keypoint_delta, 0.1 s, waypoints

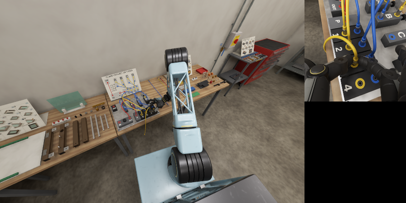R -18 889 675, -73 68 -9, -15 -4 99, 6, tips 0 -16 175, 30 95 176, 0 14 177, -30 95 176. Base. Head -17 49. Camera 1834, 0 75 66, 100 0 0

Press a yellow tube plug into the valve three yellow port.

R500513500499499506501499493t500521490i500499500m500464480r500501500 B500500500 E501500
